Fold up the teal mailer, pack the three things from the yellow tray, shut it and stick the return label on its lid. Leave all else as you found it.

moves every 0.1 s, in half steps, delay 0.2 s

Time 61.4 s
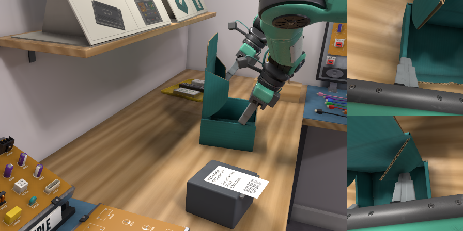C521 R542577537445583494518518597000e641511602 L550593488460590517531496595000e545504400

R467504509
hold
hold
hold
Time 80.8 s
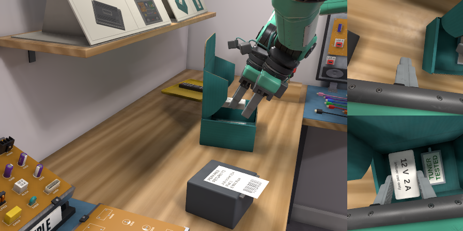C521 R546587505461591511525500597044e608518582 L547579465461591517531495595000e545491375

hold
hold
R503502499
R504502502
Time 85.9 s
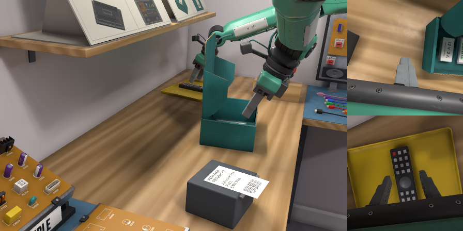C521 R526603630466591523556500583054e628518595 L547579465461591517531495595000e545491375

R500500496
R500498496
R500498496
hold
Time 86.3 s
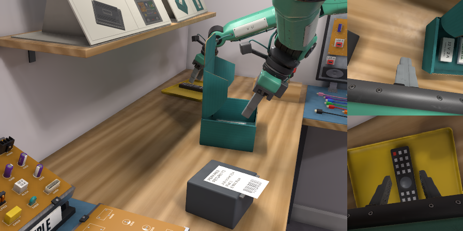C521 R525604630466591523556500583054e628518595 L547579465461591517531495595000e545491375

hold
R513500486500498500500
R524502476500496500500
R521512483500496500500
R510526492
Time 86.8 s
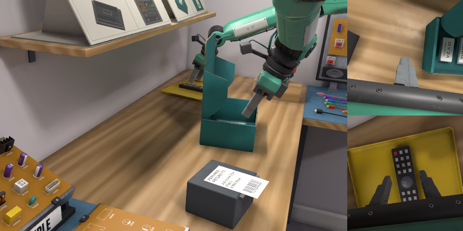C521 R526604629466591523555500583054e629518596 L547579465461591517531495595000e545491375

R502534496
R499534497
R502526496
R503516497
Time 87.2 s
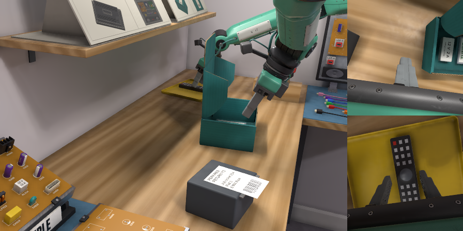C521 R528608627466591522554500584054e630519596 L547579465461591517531495595000e545491375

hold
hold
hold
R501500498500500500477
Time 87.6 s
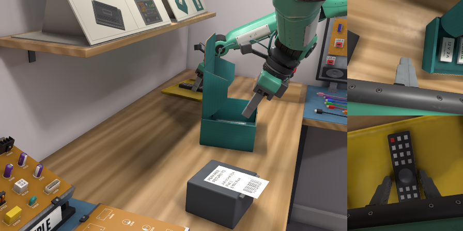C521 R528612627466591522554500584054e629521595 L547579465461591517531495595000e545491375

hold
hold
hold
hold
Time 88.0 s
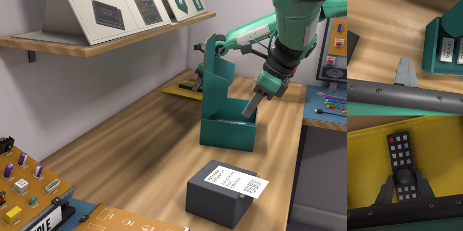C521 R528612627466591522554500584041e629521595 L547579465461591517531495595000e545491375

hold
hold
hold
R504498500
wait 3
R502474496
R505450489
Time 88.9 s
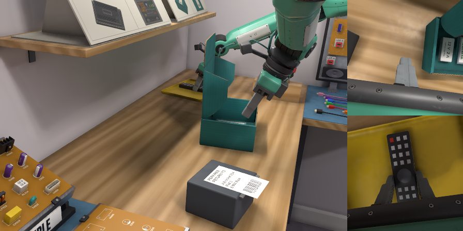C521 R529612627466591522554500584041e629521595 L547579465461591517531495595000e545491375

R531448457
R559464419
R573472397
R572474395
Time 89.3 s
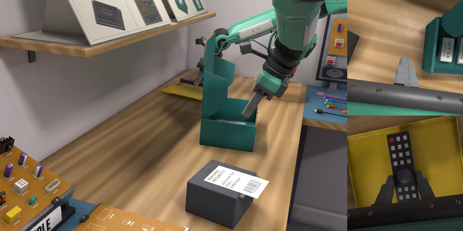C521 R531605623466591522554500584041e634516598 L547579465461591517531495595000e545491375

R573476393496510498500e550476516
R574476395495522498500
R574476395491538496500
R575476394489550495500
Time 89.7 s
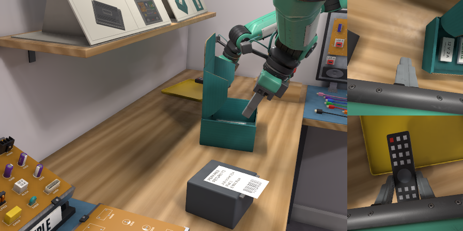C521 R546599602466591522556500583041e648511604 L547579465461591517531495595000e545491375

R571476392487558494500
R570476391487558494500
R561478387487558494500
R552478381487558494500e456502491
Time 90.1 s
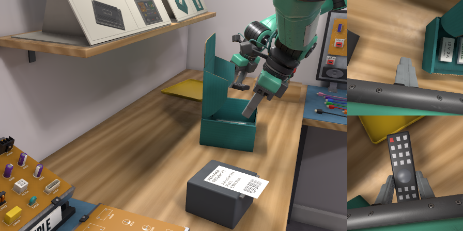C521 R561594581477594525580504560041e653510605 L547579465461591517531495595000e545491375

R539478377487558494500
R525478373487558494500
R508482372486558496500
R490484372486556496500
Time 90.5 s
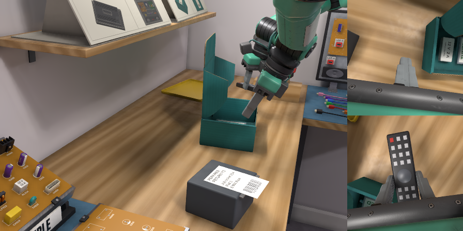C521 R572589557490597523597504523041e645511603 L547579465461591517531495595000e545491375

R462490381489546495500
R435496393493534497500e390516438
R409504415496518498500
R402508435
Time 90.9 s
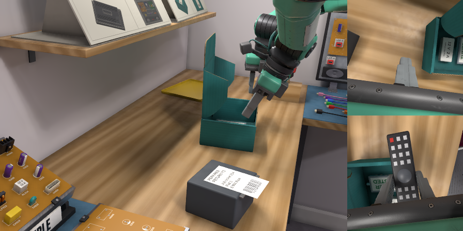C521 R570585531502599516599501484041e626516595 L547579465461591517531495595000e545491375

R435506464
hold
hold
hold
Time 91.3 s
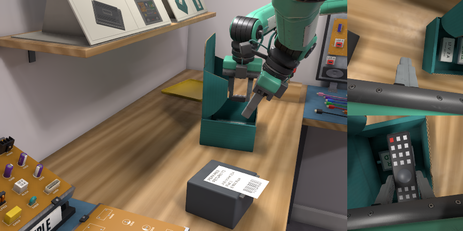C521 R552586517505599514597499476041e608519582 L547580465461591517531495595000e545491375

R500502500
hold
R500524500
R500562500
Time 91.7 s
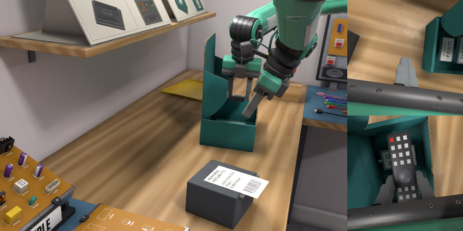C521 R552586518504599514597500476041e608519582 L547579465461591517531495595000e545491375

R500588500
R500588500
R502568501
R503544499
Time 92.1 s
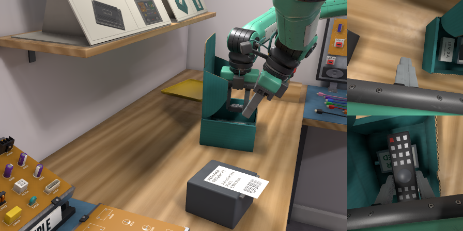C521 R552597518504599514597500476041e608524580 L547579465461591517531495595000e545491375

R503522499499500502510
hold
R503508499
hold
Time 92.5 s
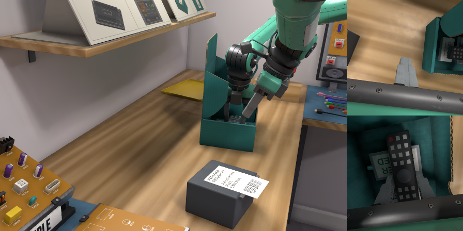C521 R552607518504599515597500476047e607528578 L547579465461591517531495595000e545491375

hold
hold
hold
hold
L503500499
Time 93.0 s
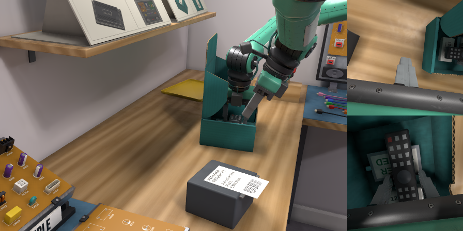C521 R552608518503599513597500476051e608529579 L547579465461591517531495595000e545491375

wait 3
R500470500
R500438500
R501408498
R504402500500496500460
R513428510496474509460
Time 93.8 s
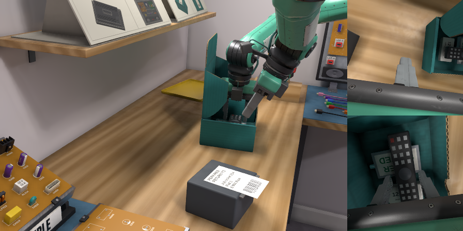C521 R551601518503599513597500476051e608526580 L547579465461591517531495595000e545491375

R526468521490450517460
R533490528486438522478 L504500500
R532492530486436522500 L504496506499504502540
R531492529486436522500e590478552 L501472531493518501540
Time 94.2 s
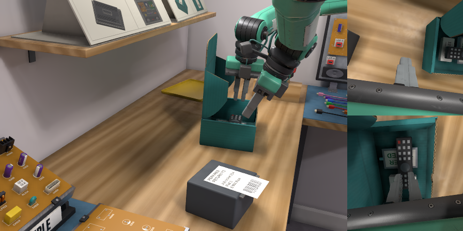C521 R554587520495599510600506494011e615519587 L547579465461591517531495595000e545491375

R529494529485436524500e597476549 L499444561486534502536
R526496534485436524500 L499426579480548504500
R525500538486436522500 L500424581476558504500
R520502538487436523500 L499426579474562504500
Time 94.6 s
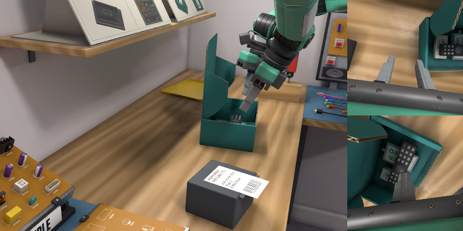C521 R560585526477597492590524537000e634515598 L547573471462591517542500591044e545485381

R516502536487436525500 L497428578474564504500
R514504537487434525500 L493430578473564505500e521454569
R511508538486436522500 L490432579473564505500e522464572
R504514539486440520500 L486432584473564505500e522476572
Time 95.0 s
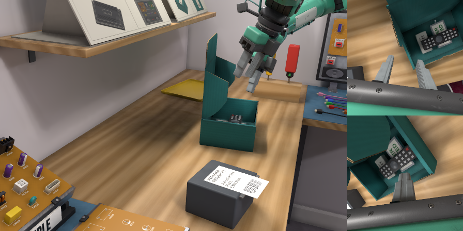C521 R564585535469590470558543569000e654512605 L547557489467593515576517562043e548473395

R496518533489448519500 L480436583476564504500e522488572
R486522522494468513500 L471442582476564504500
R480524511 L462448579476562504500
R484516501 L442466568480550506500
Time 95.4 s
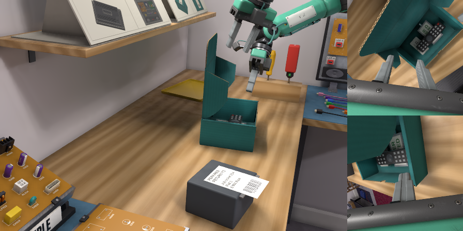C521 R565587543473582449519556581000e660512605 L544543507471595511595527518043e553468411

L429486553487536505500
R501502498 L450500528492520503500e512520541
L481502507
hold
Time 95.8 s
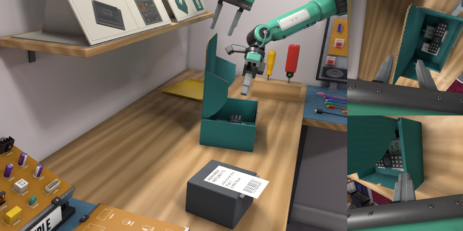C521 R562590545474581447513557581000e658514605 L532535522472596507593529479043e557471425

hold
hold
hold
L499502497
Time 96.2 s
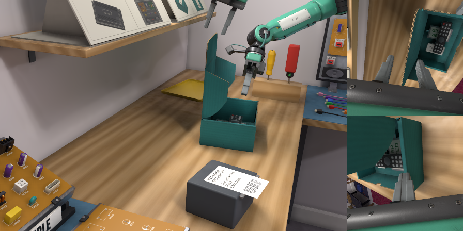C521 R562590545474581447513557581000e658514605 L530535523472596507592529475043e558472427

R501500498
hold
hold
R496512494 L518502464509486495500
R492522490 L534504434518474490460
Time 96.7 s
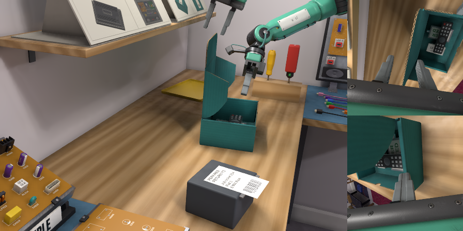C521 R562591545474581447513557581000e658514605 L530535523472596507592529475043e558472427

R494532489 L537510418526462487460e467488399
R499532493 L535520419530454483462e471496399
R502526501 L530532424532448482500
L524544429532448482500
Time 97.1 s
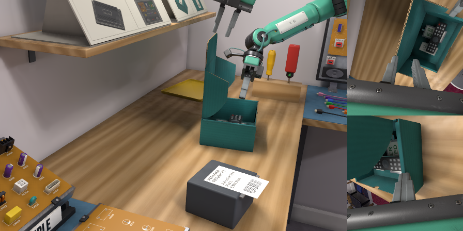C521 R560594544474581447513557581000e655515604 L535537513475596513596526494016e553470414

R503526499 L517554433531450481500
L514560436531450479500
R503526499 L510564441532450482500e488542415
L504568443532448482500e492548417
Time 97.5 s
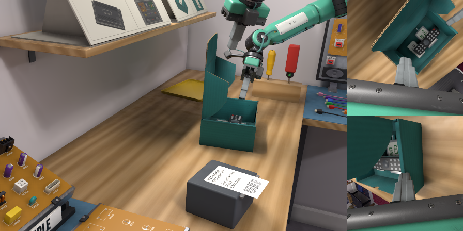C521 R560594544474580446513558580000e655516604 L540545498479594527593511534000e548473392

L499570449532450482500e496556423
L492574455531450481500
L485578465531450481500
L475576478530450483500
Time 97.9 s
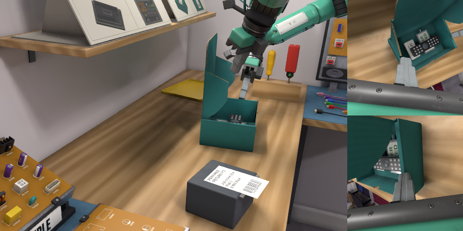C521 R560594544474580446513559580000e655516604 L541558486478588542575487565000e546484375

L462566502524462487500
L454550528517476492500
L475528541508488497500e496528533
L503510546500494500500e493504549
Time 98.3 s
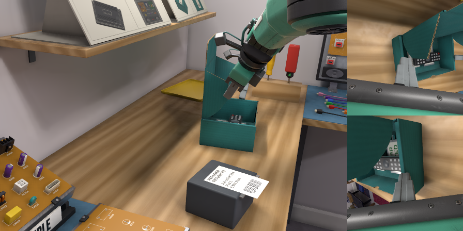C521 R560594544474580446513558580000e655516604 L536573481473581551547464581000e546503365

L521500551490494507500e491494568
L522500558483490512500e492492591
L510500564480488515500e496486610
L494500566480488515500e502482615
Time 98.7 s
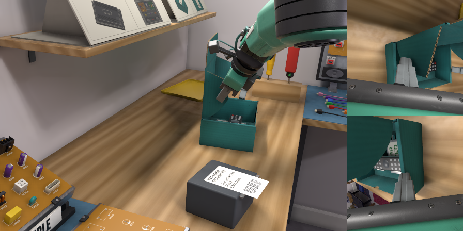C521 R560594544474580446513558580000e655516604 L534577491469581550541464584000e545507375

L476502562481488513500
L461502552484490510500
L451502535490494507500
L451502520
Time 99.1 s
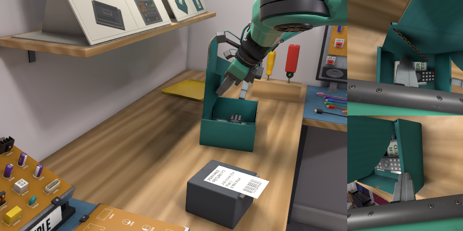C521 R560594544474580446513558580000e655516604 L533577504457583535536480591000e545504397

L466502507
hold
hold
hold
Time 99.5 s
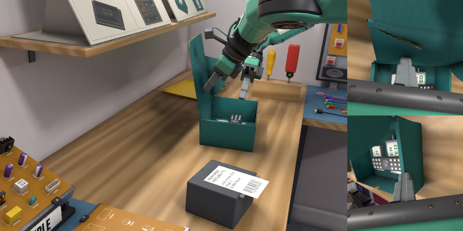C521 R560594544474580446513559580000e655516604 L525577509454584530534485593000e546505404

hold
L506504496
L541504482e497490488
L574506468e496488480
L560504475e497490488
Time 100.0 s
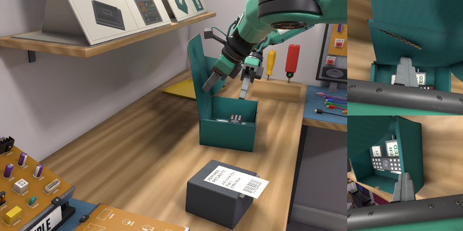C521 R560594544474580446513559580000e655516604 L525577509454583530534485593000e546505404

Le499494497
L503504499
hold
hold
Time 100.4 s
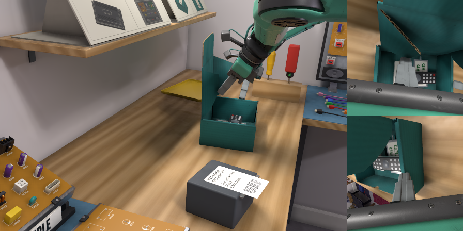C521 R560594544474580446513558580000e655516604 L536577505454583530534485593000e546503402

hold
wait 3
L528490491
L554476483497504501540
L550456492486526502540
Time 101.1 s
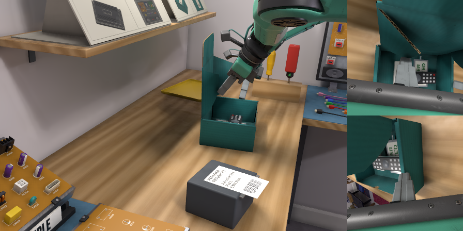C521 R560594544474580446513559580000e655516604 L536577505454583530534485593000e546503402

L528442506474548504540e504426515
L514434517467560505523
L509434519465564504500
L502436521465564504500
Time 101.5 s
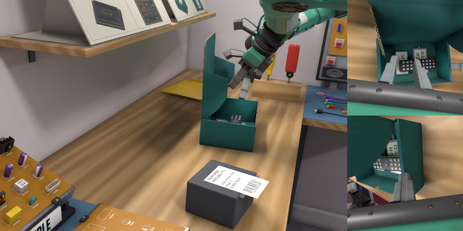C521 R560594544474580446513558580000e655516604 L545569504458585530550494587040e546495402

L494432523465564504500
L485434524465564504500
L478438525464564506500
L473442525466564507500
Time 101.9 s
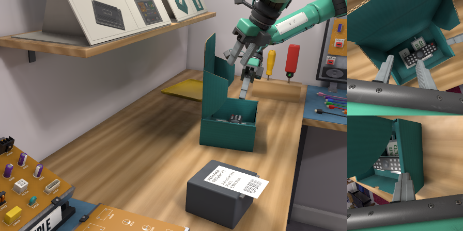C521 R560594544474580446513558580000e655516604 L546554508468591524583515554043e548481407

L470442528467564505500
L462450526467562505500e522480552
L453460527469556506500e525486556
L441480524480536504500e518502548
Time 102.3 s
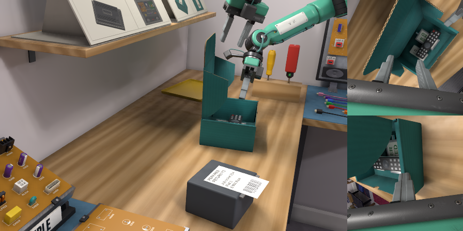C521 R560594544474580446513558580000e655516604 L540541514474595514596526506043e551475414

L438498520492514503500e511512534
L458506509
L484504501
hold
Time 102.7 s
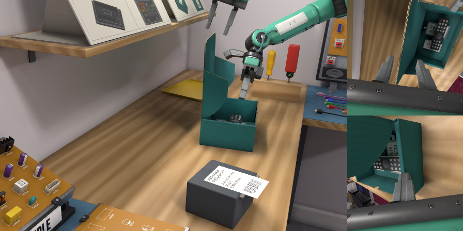C521 R560594544474580446513559580000e655516604 L529535519475596506593526476043e555475424

hold
L505526502501500498496
L511550505500502496482
L524560500499502493500
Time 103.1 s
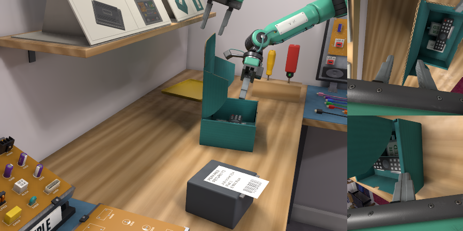C521 R560594544474580446513558580000e655516604 L527535519474596507593527476043e555475424

L534554493498500490475
L526534492
hold
hold
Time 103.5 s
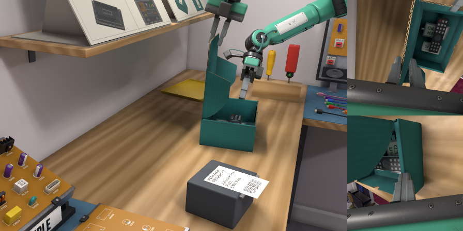C521 R560594544474580446513559580000e655516604 L532545520479598506594522475006e554481425

L501514498500500504500
L516520494508500535500e504464491
L534530489516500567500
L538536489519502583500
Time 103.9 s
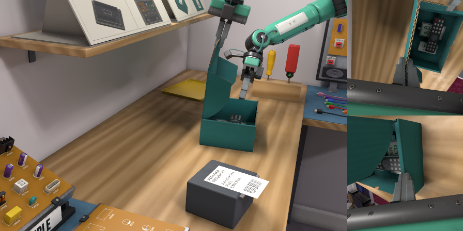C521 R560594544474580446513558580000e655516604 L534546519478597506594522476002e554482424

L527540490519502583500
L510542493518500581500e513542552
L502544496517500578500e495606544
L495544498520500577500e493642539
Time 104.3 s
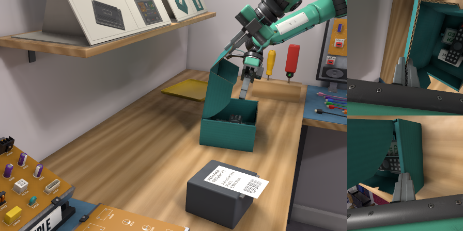C521 R560594544473580446513558580000e655516604 L540549518430569519567572483002e559470427

L494540499518500572510e498644528
L496528498510500544506e500596513
L499516497505498513512e501540503
L499520497501498498500e494530489
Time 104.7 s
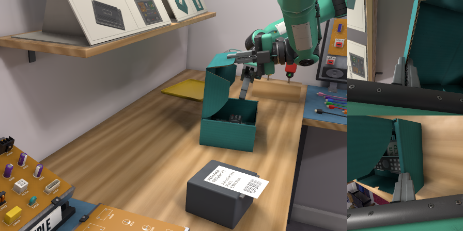C521 R560594544474580446513559580000e655516604 L541556518405515526515599496012e558495436

L495534498497500492532e488544477
L492544498496500489500e488552473
L491546500496500485505e490550473
L488542501496500485500e494538480
